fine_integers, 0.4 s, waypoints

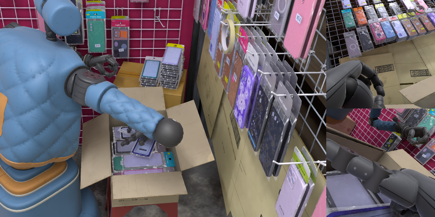R 397 -247 554, 6 27 -96, 20 94 28, 45, tips 125 10 37, 29 102 124, 6 41 65, -13 37 59. L 498 6 729, 23 -79 -57, -46 43 -78, 0, tips 17 -39 107, 24 -50 109, 6 -44 71, -13 -40 63. Camera -500 -1155 1684, 61 52 -60, 68 -73 6
39669,-24669,55363,3203,30634,4376,4500,12514,987,3671,2870,10219,12356,560,4055,6477,-1301,3735,5907,49753,558,72898,8345,-26429,14413,0,1687,-3889,10723,2423,-5047,10877,560,-4396,7054,-1320,-4041,6301

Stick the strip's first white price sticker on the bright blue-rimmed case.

39652,-24691,55314,3172,30639,4351,4136,12550,1001,3668,2755,9488,12635,560,4057,6466,-1304,3737,5897,49743,551,72892,8269,-26492,14279,0,1665,-3913,10716,2426,-4883,10790,560,-4395,7043,-1318,-4042,6291
